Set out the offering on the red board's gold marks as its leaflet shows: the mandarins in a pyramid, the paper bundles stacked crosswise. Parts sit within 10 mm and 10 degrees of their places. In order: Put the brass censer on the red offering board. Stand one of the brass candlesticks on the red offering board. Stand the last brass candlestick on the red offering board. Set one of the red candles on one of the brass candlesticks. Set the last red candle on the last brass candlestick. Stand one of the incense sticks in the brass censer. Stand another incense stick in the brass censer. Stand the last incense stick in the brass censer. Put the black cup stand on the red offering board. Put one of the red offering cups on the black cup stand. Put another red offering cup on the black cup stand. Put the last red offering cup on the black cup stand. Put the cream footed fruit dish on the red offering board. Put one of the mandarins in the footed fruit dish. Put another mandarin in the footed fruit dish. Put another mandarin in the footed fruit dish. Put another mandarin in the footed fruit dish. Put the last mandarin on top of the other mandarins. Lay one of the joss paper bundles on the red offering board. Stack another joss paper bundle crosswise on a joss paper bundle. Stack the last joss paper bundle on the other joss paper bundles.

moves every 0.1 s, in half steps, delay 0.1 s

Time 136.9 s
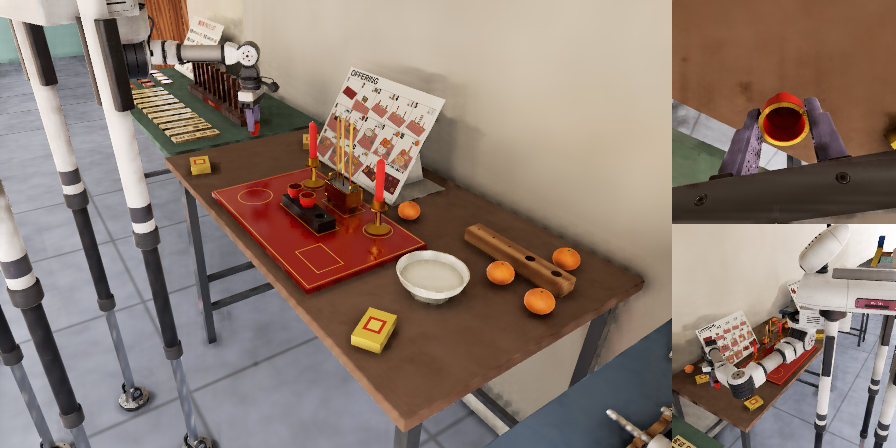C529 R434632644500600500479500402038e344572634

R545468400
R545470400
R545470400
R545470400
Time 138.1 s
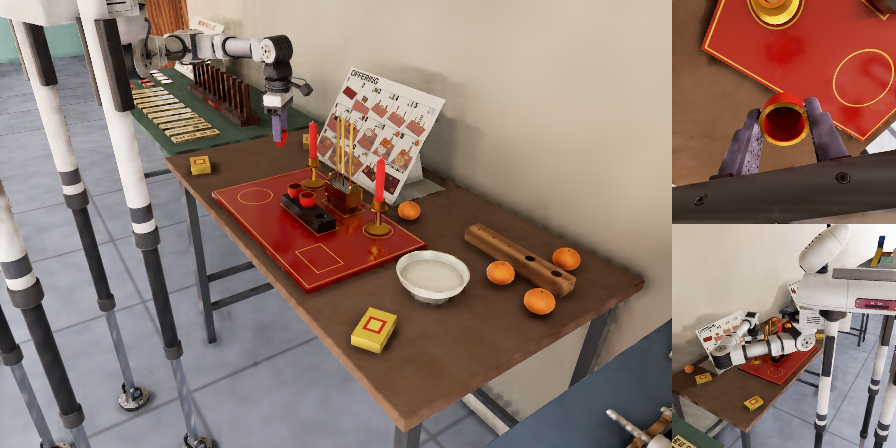C529 R462618580500600500479500402038e392568639

R548504397e614508462
R546508398e610506455
R546510398e606506447
R546512398
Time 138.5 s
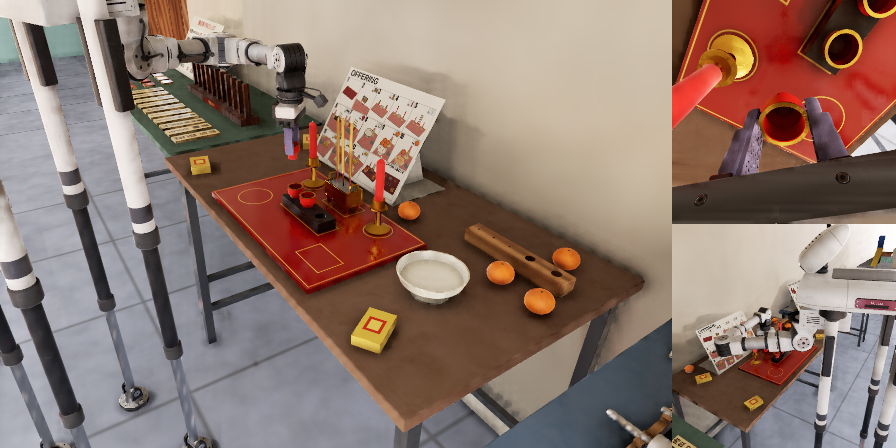C529 R472619558499600500479500402038e416569631

R548512397
R548514397
R546518398
R545524400
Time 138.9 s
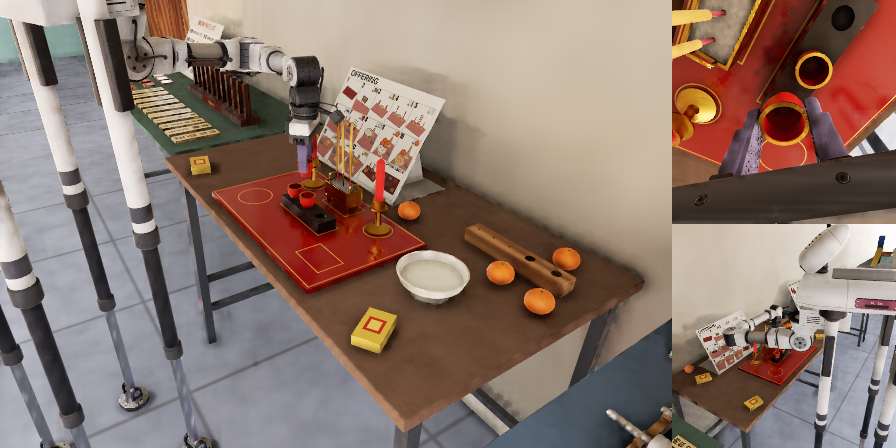C529 R482621536499600500479500402038e437570617

R540532408
R536540421e549522430
R523544450e525530456
R511540480e507524481
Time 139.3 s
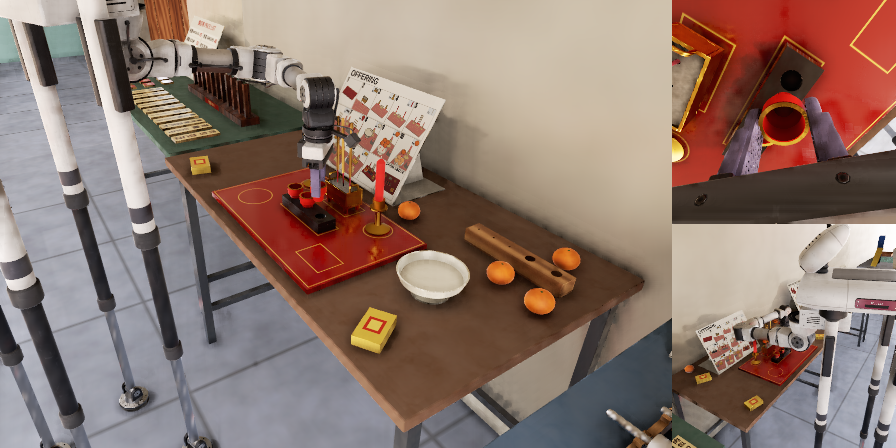C529 R489629517499600500479500402038e451572600

R503524497
hold
hold
hold
R498510501
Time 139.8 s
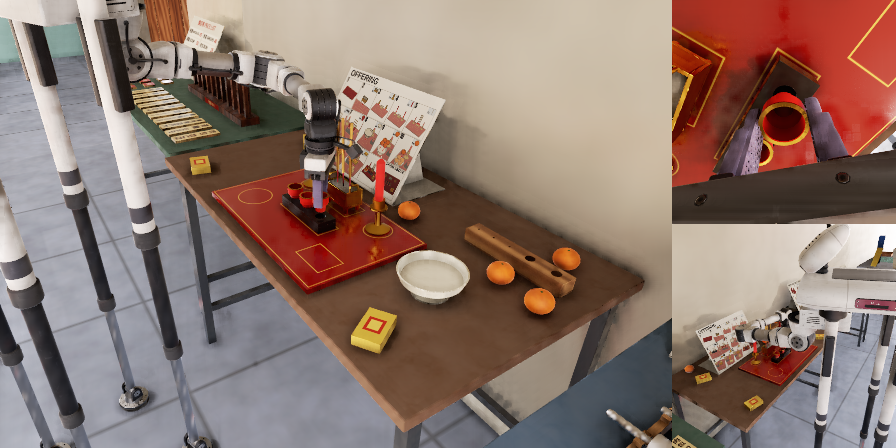C529 R490633516500600500479500402038e452576598

R500518500
R500518500
R500514500
R500512500
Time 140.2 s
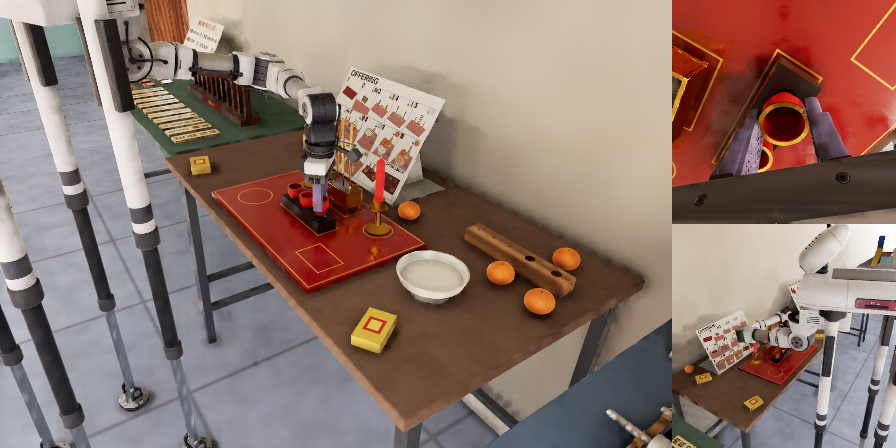C529 R490636516500600500479500402038e451577598

R500514500
R500514500
R500514500
hold
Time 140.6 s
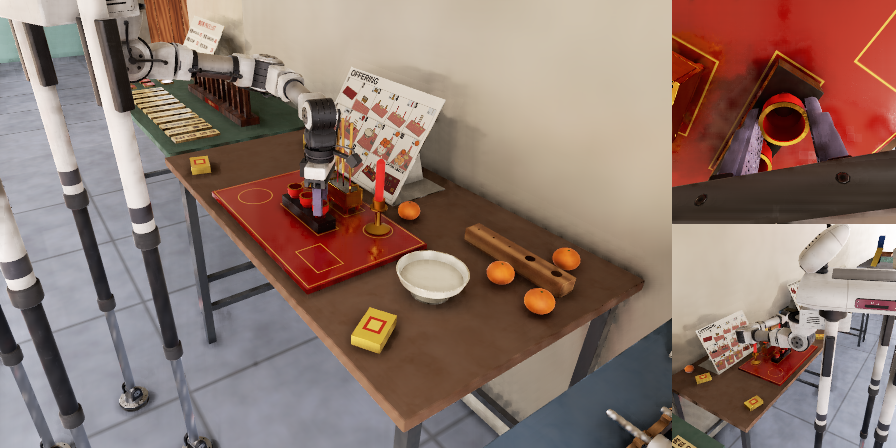C529 R490638516500600500479500402038e451578597

hold
hold
R500502500500500500514
hold
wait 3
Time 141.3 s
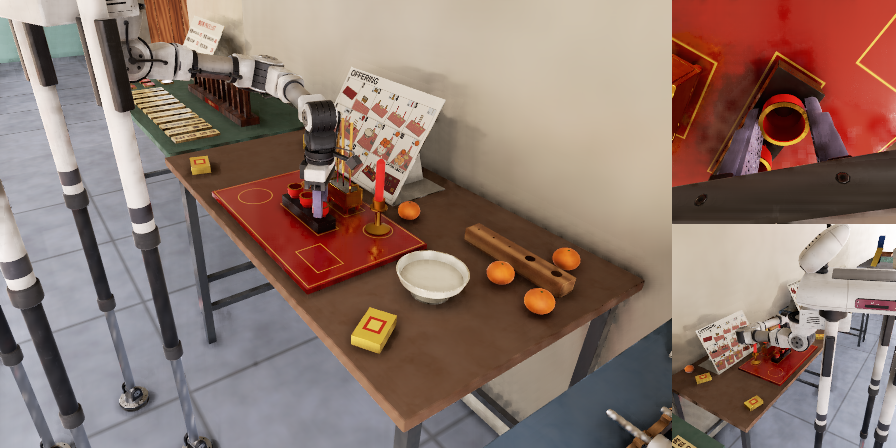C529 R490639516500600500479500402044e451578597

hold
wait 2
R500482500
R501464498
R510452491498496501500
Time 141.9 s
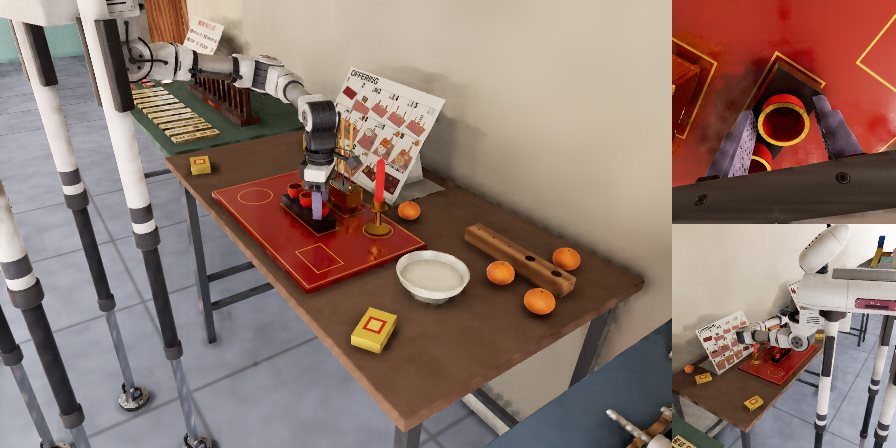C529 R490638516500600500479500402052e451578598

R523450479494488502478
R542460463490478503500
R556474447488472501500
R564486440485468500500
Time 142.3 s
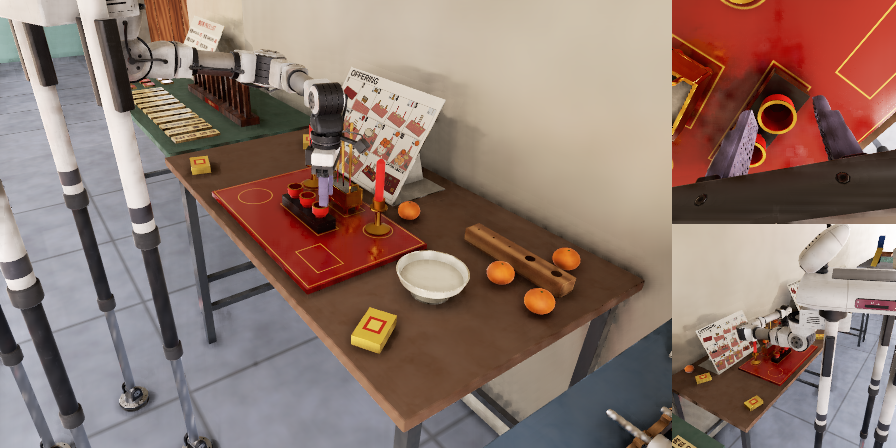C529 R495629512499600496487496401045e454574594

R568492437485468498500
R569496437485466498500
R569498437484466496500
R570502439484466496500
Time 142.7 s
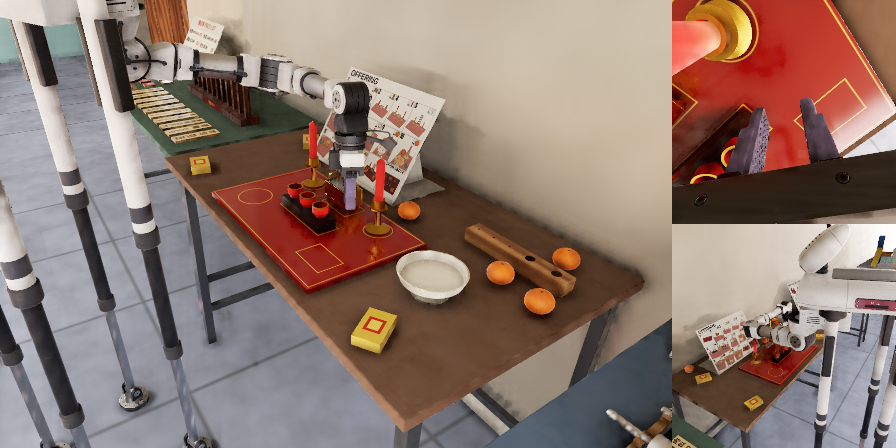C529 R508626499501599485510485402030e459575583

R570504439484468494500e517514441
R570506439486468494500
R569510437486466494500
R570516439487466491500
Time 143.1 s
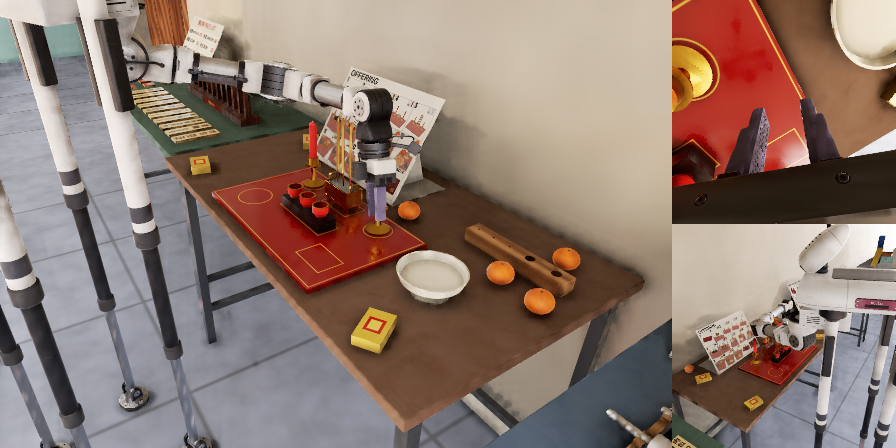C529 R523627486508597476533475409030e463577571

R563524445487468491500
R546528458492478492500
R526528474495490495500
R511520489
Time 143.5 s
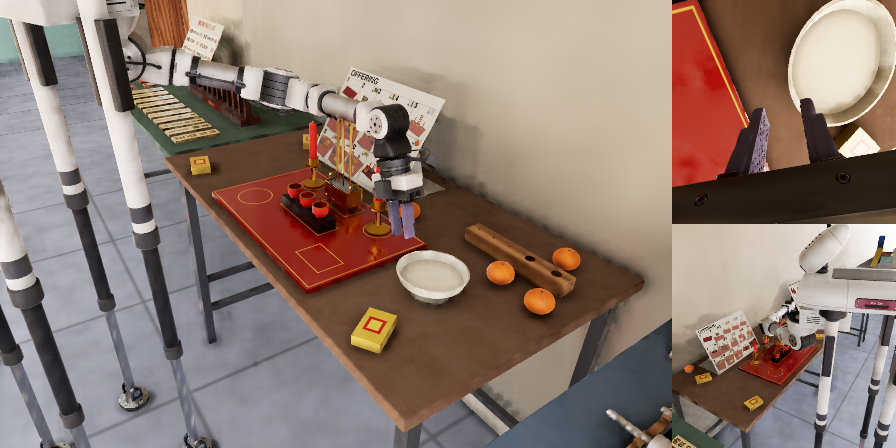C529 R535631474517594471550466420030e464578558

R506508498499498498500
R502500499
hold
hold
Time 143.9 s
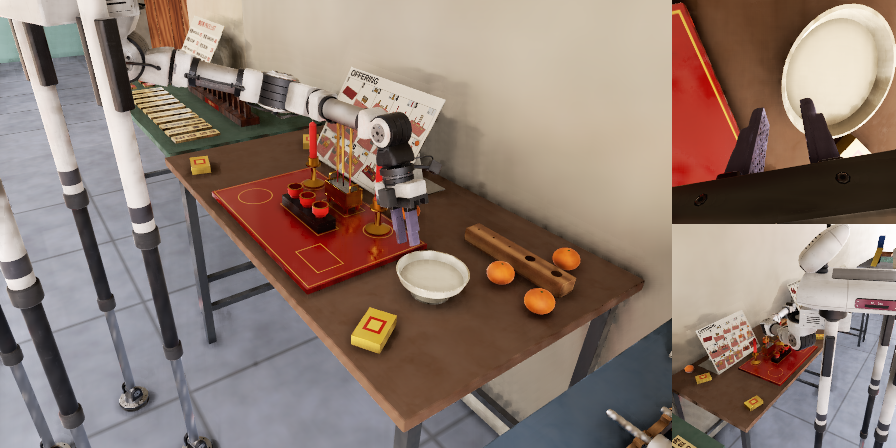C529 R537634473519593470551465421030e464579556

hold
R501510498
R505520495
R506530490
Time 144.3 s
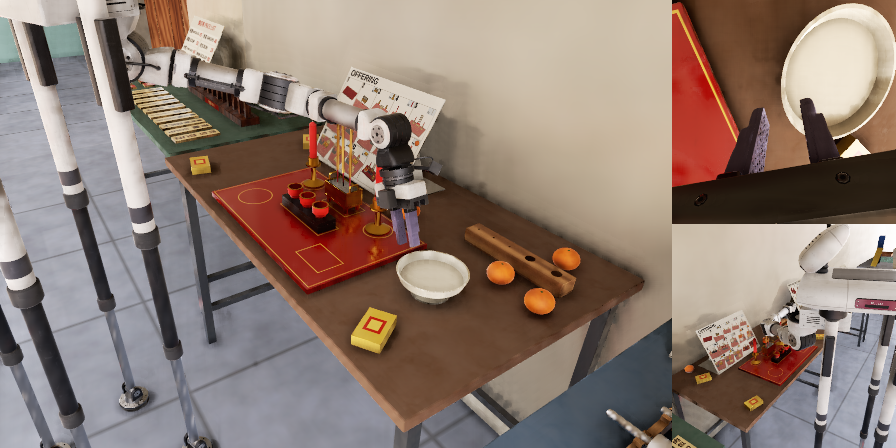C529 R537635472519593470551464421030e464579556

R507534490500500500470
R506532492
R504522493
R503512495
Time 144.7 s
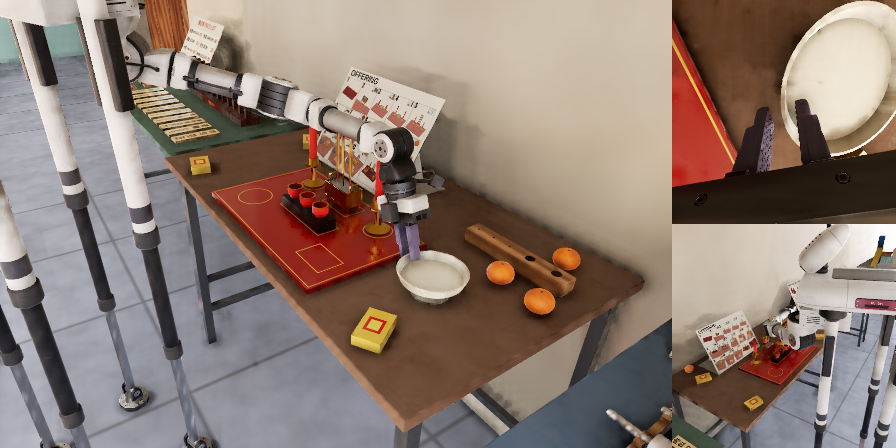C529 R538641470519593470551465421015e464582552

hold
hold
hold
hold
R499488502
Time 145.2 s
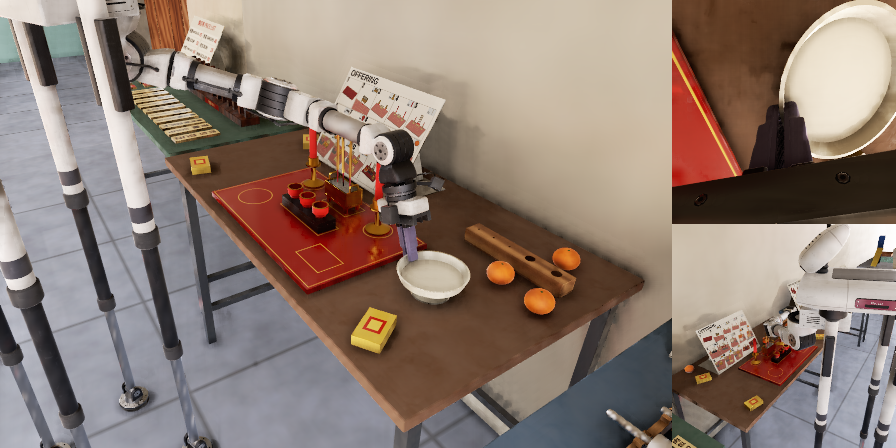C529 R538642470520593470551464422003e463582552

R497470503
R482452511500504500500
R461448523499510498500
R437456541498520499500
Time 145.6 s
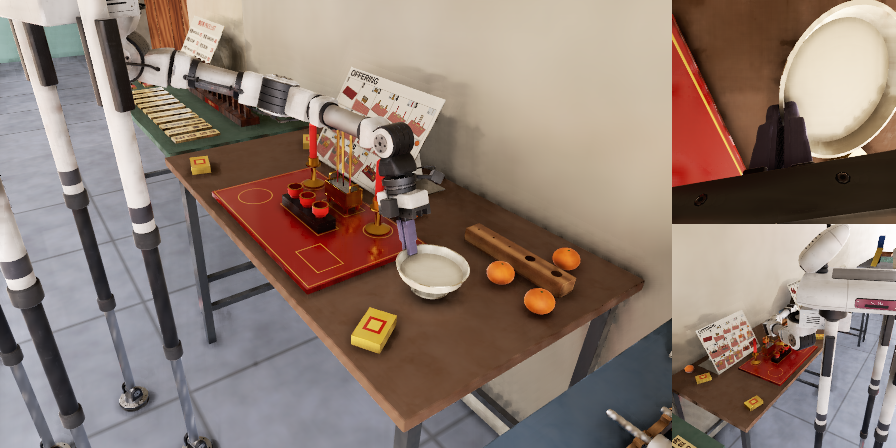C529 R537637471519594470550465421003e464580554

R415466553498528501500
R405476560499532502500
R400480559498534501500e464524595
R401484561498534501500e459524591
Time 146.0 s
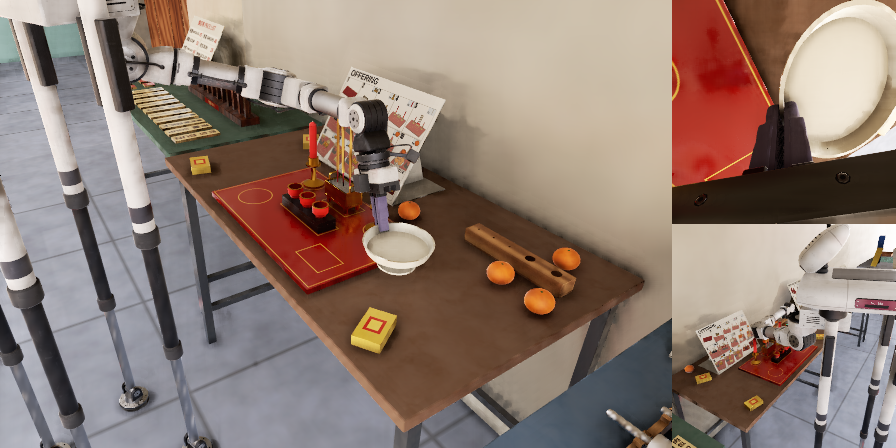C529 R521629481514593467535464413003e461581574

R401488563498534501500
R402488567499534502500
R406488570499534502500
R412488577498534501500
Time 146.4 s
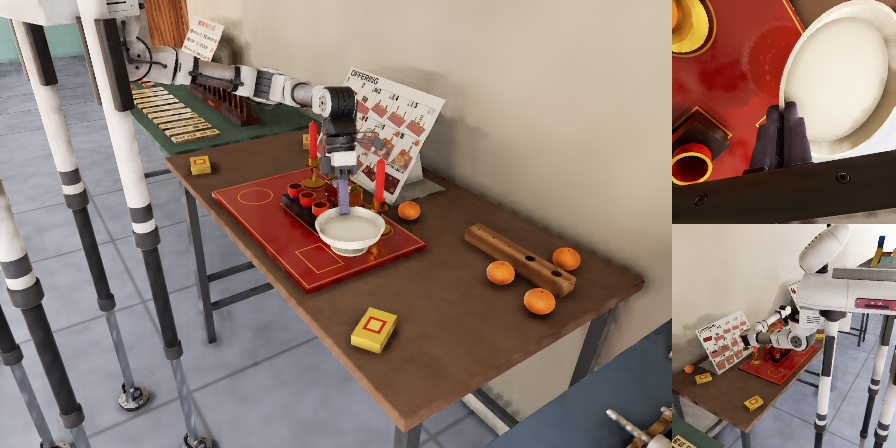C529 R501627495506593464513463408003e452585592

R417488582498534501500
R421488589499534502500
R426488591499534502500e428508570
R433488596498534501500
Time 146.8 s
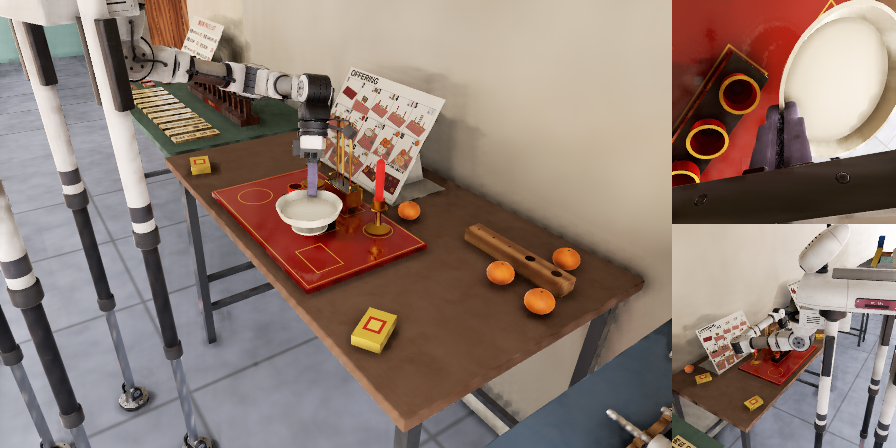C529 R484624512497593463491463408003e440586609

R439488600498534501500
R444488605499534502500
R449488606499534502500
R451492607498534501500e417496546
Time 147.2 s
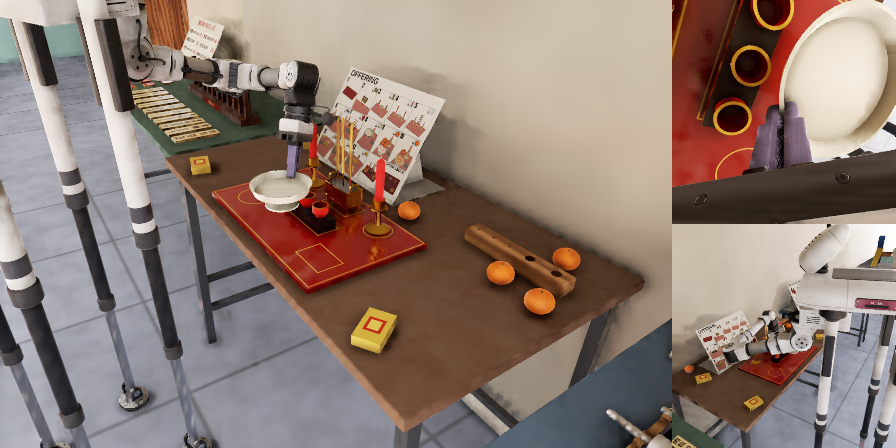C529 R471622533488593465469463413003e424586623

R453498607498534501500e419502537
R455508604499532502500
R459520597499530502500e428482531
R466538578499526502500e441472527
